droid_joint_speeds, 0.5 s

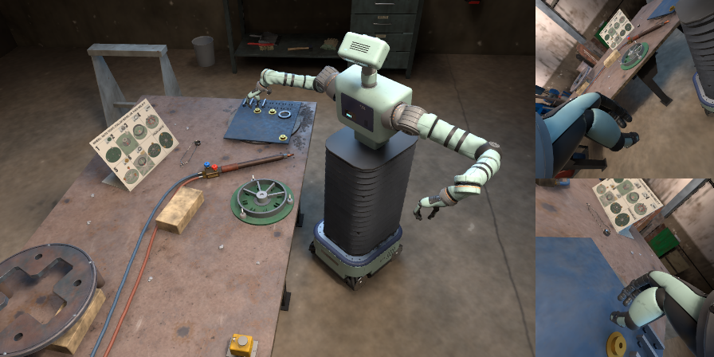R joints -31 40 57 100 80 -78 20, 185 -690 107, 1 -1 -100, 79 -61 1, 20, tips 13 23 104, 18 55 105, 3 56 105. L joints -32 74 51 102 145 -99 -26, 298 518 243, 0 0 -100, -64 77 0, 19, tips 13 -24 104, 18 -56 106, 3 -55 105. Torso joints 230. Base. Camera 1301 1000 1361, -42 -61 -67, -79 62 -7

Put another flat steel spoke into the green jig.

[-0.17, -0.04, 0.27, -0.37, 0.14, 0.08, -0.21, 0.75, 0.000, 0.000, 0.000, 0.000, 0.000, 0.000, 0.000, 0.000, 0.000, 0.00, 0.00, 0.01, 0.00, 0.01, 0.00, 0.00, 0.76, 0.000, 0.000, 0.000, 0.000, 0.000, 0.000, 0.000, 0.000, 0.000, -0.002, 0.000, 0.000, 0.000]
